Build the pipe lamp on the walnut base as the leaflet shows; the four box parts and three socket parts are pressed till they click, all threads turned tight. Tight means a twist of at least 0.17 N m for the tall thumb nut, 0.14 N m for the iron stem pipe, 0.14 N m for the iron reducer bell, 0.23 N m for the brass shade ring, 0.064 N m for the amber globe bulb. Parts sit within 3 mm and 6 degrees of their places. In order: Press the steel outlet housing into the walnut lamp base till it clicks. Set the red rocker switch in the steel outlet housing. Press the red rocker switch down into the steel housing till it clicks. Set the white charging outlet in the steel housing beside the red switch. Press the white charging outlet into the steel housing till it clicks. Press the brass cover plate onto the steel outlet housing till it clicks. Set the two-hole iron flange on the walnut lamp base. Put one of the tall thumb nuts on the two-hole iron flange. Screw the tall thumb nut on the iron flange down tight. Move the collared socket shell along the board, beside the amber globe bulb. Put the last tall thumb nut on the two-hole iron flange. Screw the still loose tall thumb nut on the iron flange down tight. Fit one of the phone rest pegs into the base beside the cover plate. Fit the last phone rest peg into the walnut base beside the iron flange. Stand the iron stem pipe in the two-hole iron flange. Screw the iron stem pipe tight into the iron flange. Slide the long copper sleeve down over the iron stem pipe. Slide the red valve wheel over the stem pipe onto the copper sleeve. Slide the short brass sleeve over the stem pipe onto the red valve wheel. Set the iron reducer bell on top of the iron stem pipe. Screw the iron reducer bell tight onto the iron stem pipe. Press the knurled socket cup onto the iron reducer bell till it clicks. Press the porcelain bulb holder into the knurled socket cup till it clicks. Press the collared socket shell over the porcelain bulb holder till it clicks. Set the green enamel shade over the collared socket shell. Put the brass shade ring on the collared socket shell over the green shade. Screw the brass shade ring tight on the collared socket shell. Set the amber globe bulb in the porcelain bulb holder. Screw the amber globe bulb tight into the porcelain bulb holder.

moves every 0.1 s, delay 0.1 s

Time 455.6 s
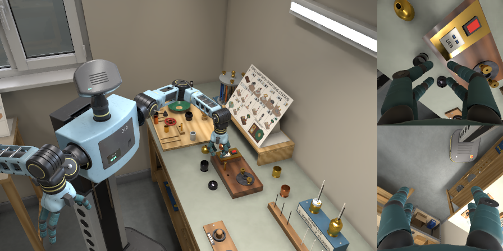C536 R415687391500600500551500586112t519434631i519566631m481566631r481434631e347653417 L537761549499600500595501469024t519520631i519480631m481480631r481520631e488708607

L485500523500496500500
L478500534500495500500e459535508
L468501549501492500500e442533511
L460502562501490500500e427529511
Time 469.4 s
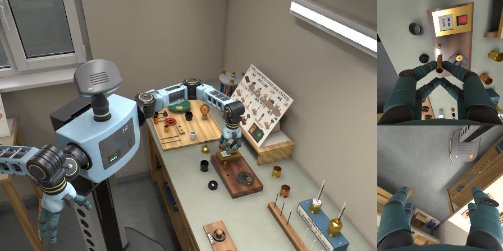C536 R416687390500600500551500586112t519434631i519566631m481566631r481434631e347652417 L550740531499600501599501516006t519510631i519488631m481494630r481505630e506696593

L501475487499507499500e507483489
L502477491500505500500e505483491
L502480494500504500500e504485492
L501484496500503500500e502488495
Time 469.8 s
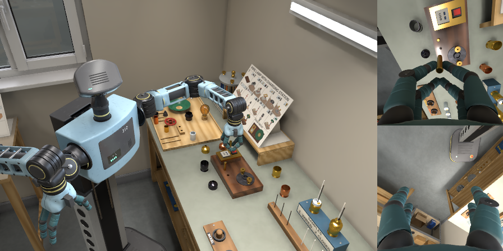C536 R416687390500600500551500586112t519434631i519566631m481566631r481434631e347653417 L551732526500600500600500509006t519510631i519488631m481494630r481505630e508691589

L501488497e501491497
L500492499
L500496500500501500500
hold
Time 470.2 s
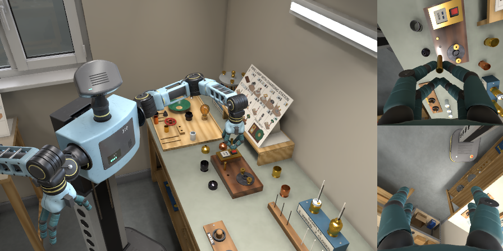C536 R416687390500600500551500586112t519434631i519566631m481566631r481434631e347653417 L551729525500600500600500507006t519510631i519488631m481494630r481505630e509687588

hold
hold
L499507500
L498515501
L498528501
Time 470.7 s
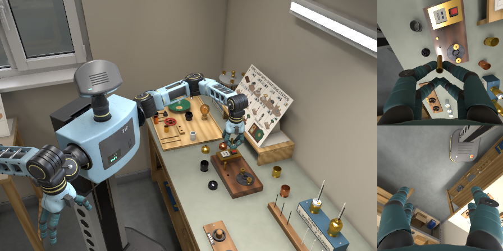C536 R416687390500600500551500586112t519434631i519566631m481566631r481434631e347653417 L551730525500600500600500506006t519510631i519488631m481494630r481505630e509687588

L499538501
L499548501
L499554501
L498554501
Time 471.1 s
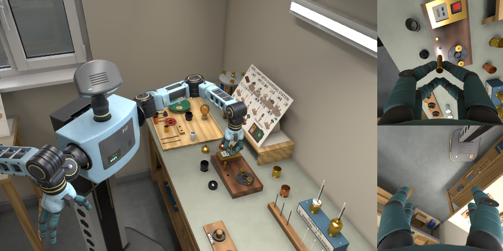C536 R416687390500600500551500586112t519434631i519566631m481566631r481434631e347653417 L551740525500600500600500506006t519510631i519488631m481494630r481505630e509690589

L498550501
L498543500
L498535500
L499527500
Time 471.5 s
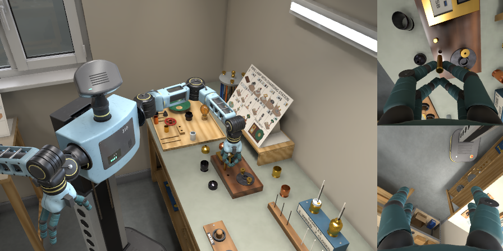C536 R416687390500600500551500586112t519434631i519566631m481566631r481434631e347653417 L551759525499600500600501506006t519510631i519488631m481494630r481505630e509695588

L499519501
L499511501
hold
hold
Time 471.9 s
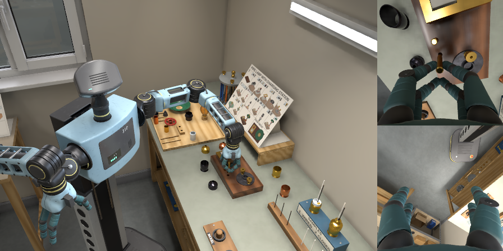C536 R416687390500600500551500586112t519434631i519566631m481566631r481434631e347653417 L551766525500600500600500506006t519510631i519488631m481494630r481505630e509696588

hold
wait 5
L500502500500500499500
L500504500
L500507500
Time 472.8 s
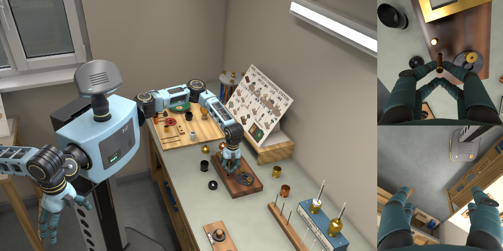C536 R416687390500600500551500586112t519434631i519566631m481566631r481434631e347653417 L551767525500600500600500506006t519510631i519488631m481494630r481505630e509697588

L499507501
L499505501
hold
hold
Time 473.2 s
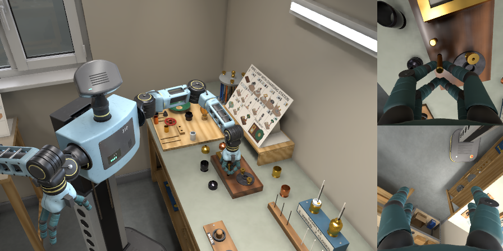C536 R416687390500600500551500586112t519434631i519566631m481566631r481434631e347653417 L551769525501600500600499506006t519510631i519488631m481494630r481505630e510697588

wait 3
L499500500
L499502500
L499503500
L499504501
L499504501
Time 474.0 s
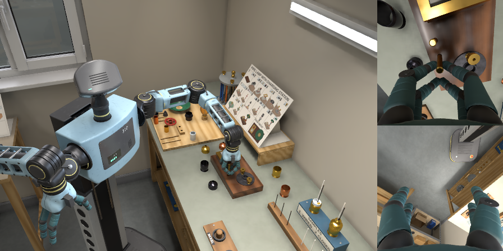C536 R416687390500600500551500586112t519434631i519566631m481566631r481434631e347653417 L551769525501600500600499506006t519510631i519488631m481494630r481505630e510697587

L499505501
L499506500
L499506500e503498496
L499507500
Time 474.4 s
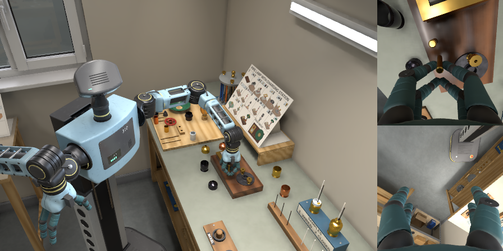C536 R416687390500600500551500586112t519434631i519566631m481566631r481434631e347653417 L551772525500600500600500506006t519510631i519488631m481494630r481505630e510698587

L500506500
L499506501
L499504500
L499502501
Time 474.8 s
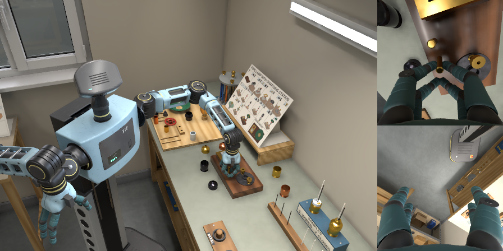C536 R416687390500600500551500586112t519434631i519566631m481566631r481434631e347653417 L551774525501600500600500506006t519510631i519488631m481494630r481505630e510698586

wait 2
L499500501t500490496i500516493m500512494r500488494
Lt500497499i500506498m500504498r500496498
Lt500501500i500499500m500499500r500501500
Lt500503500i500497500m500497500r500503500
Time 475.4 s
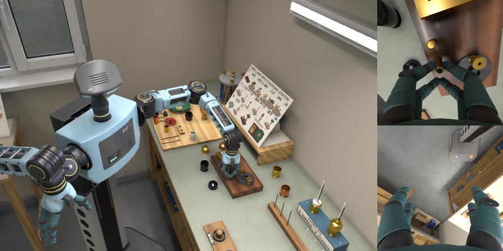C536 R416687390500600500551500586112t519434631i519566631m481566631r481434631e347653417 L551774525501600500600499506008t519511631i519487631m481493630r481506630e510698586

Lt500505500i500495500m500495500r500505500
Lt500514499i500486499m500485500r500516500
Lt500512500i500489500m500486501
Lt500508500i500494500m500488501r500512501
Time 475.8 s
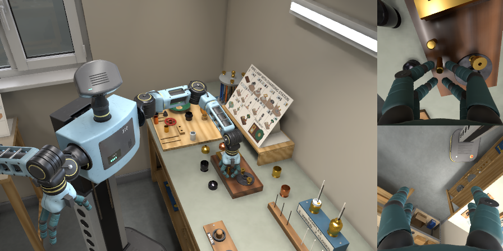C536 R416687390500600500551500586112t519434631i519566631m481566631r481434631e347653417 L551775525501600500600499506025t519520631i519479631m481485630r481515631e510698586

Lt500502500
Lr500503500
Lr500502500
hold
L499498500
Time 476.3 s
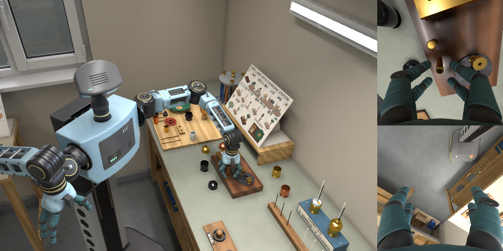C536 R416687390500600500551500586112t519434631i519566631m481566631r481434631e347653417 L551774525501600500600499506032t519525631i519476631m481477631r481524631e510698586

L499491500
L499483500
L500473500
L499466500
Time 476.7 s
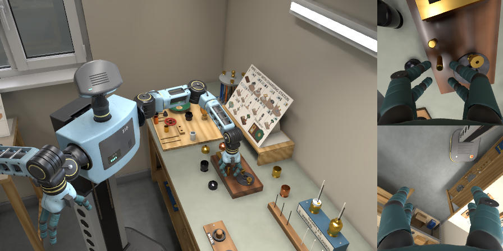C536 R416687390500600500551500586112t519434631i519566631m481566631r481434631e347653417 L551771525501600500600499506032t519525631i519476631m481476631r481524631e510697587

L499466500
L499471500
L499482501
hold
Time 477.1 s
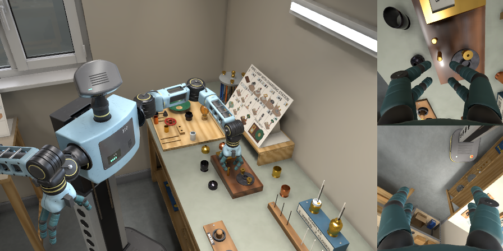C536 R416687390500600500551500586112t519434631i519566631m481566631r481434631e347653417 L551760525501600500600499506032t519525631i519476631m481476631r481524631e509695588

hold
L499499500
L499499500
hold
B498502500
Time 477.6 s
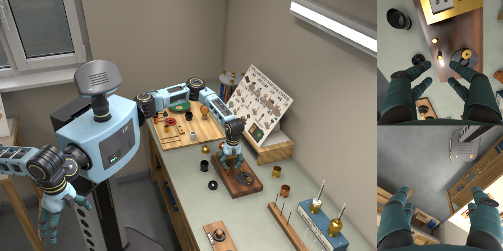C536 R416687390500600500551500586112t519434631i519566631m481566631r481434631e347653417 L551760525501600500600499506032t519525631i519476631m481476631r481524631e509695588

B491508500
B481516500
B471524500
B463531500
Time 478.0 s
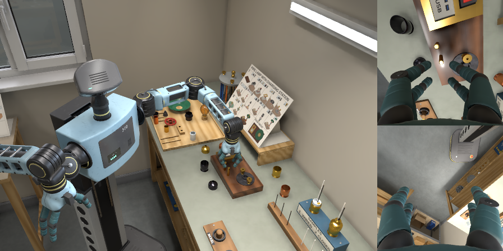C536 R414688395500600501551499586112t519434631i519566631m481566631r481434631e345653422 L550760530500600501600500506032t519525631i519476631m481476631r481524631e507694593

B456537501
B451541501
B449543501
B450543500
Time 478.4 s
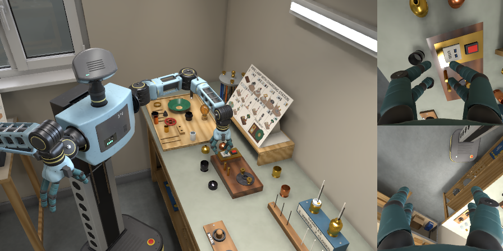C536 R404687423500600500551500586112t519434631i519566631m481566631r481434631e336653450 L540759558501600500600499506032t519525631i519476631m481476631r481524631e497694621

B452541500
B456537500
B462532500
B470525500
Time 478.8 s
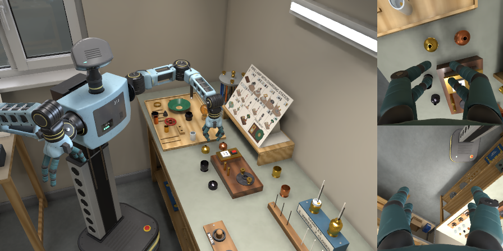C536 R397686444500600500551500586112t519434631i519566631m481566631r481434631e330653468 L533760580501600500600499506032t519525631i519476631m481476631r481524631e491695639

B480517500
B490508500
hold
hold
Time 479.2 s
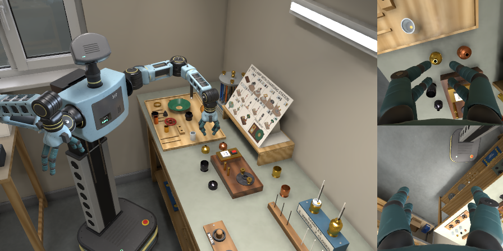C536 R394686453500600500551500586112t519434631i519566631m481566631r481434631e325653479 L529759588501600500600499506032t519525631i519476631m481476631r481524631e487695651

hold
hold
hold
hold
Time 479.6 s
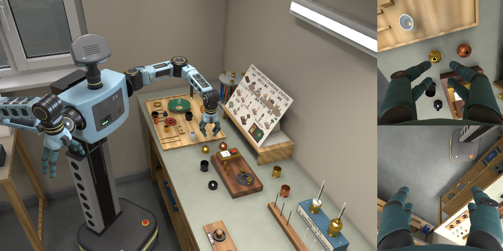C536 R394687452500600500551500586112t519434631i519566631m481566631r481434631e325653479 L530760587500600500600499506032t519525631i519476631m481476631r481524631e487695651

hold
hold
L498499507
L496498518
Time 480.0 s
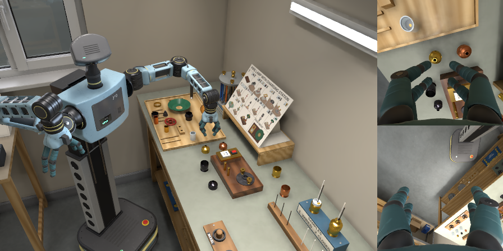C536 R394687452500600500551500586112t519434631i519566631m481566631r481434631e325653479 L529760588500600500600499506032t519525631i519476631m481476631r481524631e487695651

L493496532500499500500
L492495543500498500500
L490495555500498500500
L488494565500498500500
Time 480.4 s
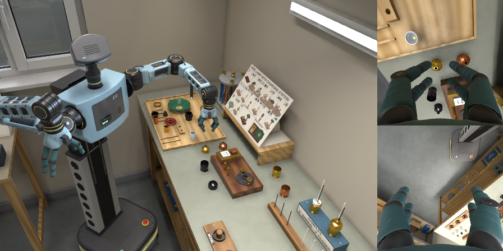C536 R394687453500600500551500586112t519434631i519566631m481566631r481434631e325653479 L528758598501600500600499507032t519525631i519476631m481476631r481524631e482695657

L486493573500497500500
L485492578
L485492582501497501500
L484493583501497501500e447503526
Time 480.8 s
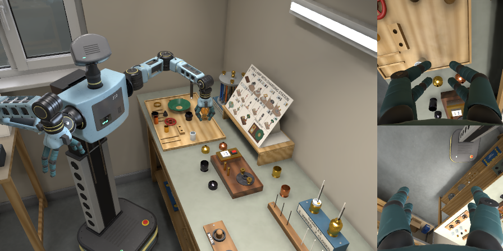C536 R394687453500600500551500586112t519434631i519566631m481566631r481434631e325653479 L523756622501600499599499510032t519525631i519476631m481476631r481524631e467695670

L485493583501496501500e450504521
L484493583501496500500e453506516
L485492583501496500500e458504512
L485492583501496500500e461502509
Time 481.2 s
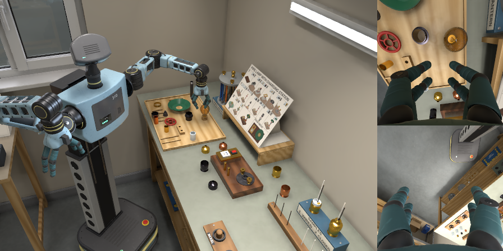C536 R394687453500600500551500586112t519434631i519566631m481566631r481434631e326653479 L519754649501600499599499514032t519525631i519476631m481476631r481524631e450696678

L485492583501496500500e468501506
L485492583e474500504
L485492582501497500500e482501502
L485492581501497501500e490501501
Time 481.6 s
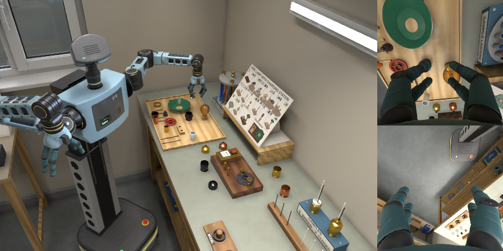C536 R394687453500600500551500586112t519434631i519566631m481566631r481434631e326653479 L514752677501600499598499518032t519525631i519476631m481476631r481524631e438697681

L486493577501497500500
L487494572501497500500
L488495564501497500500
L490496557
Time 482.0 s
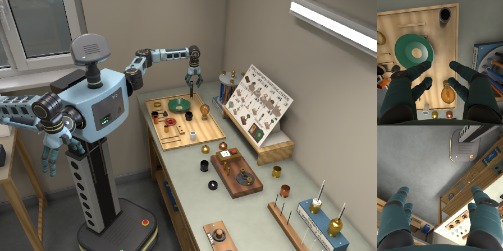C536 R394687453500600500551500586112t519434631i519566631m481566631r481434631e325653479 L509749705500600499598500522032t519525631i519476631m481476631r481524631e436697681

L492497548
L494499539501499500500
L496503527
L498507516
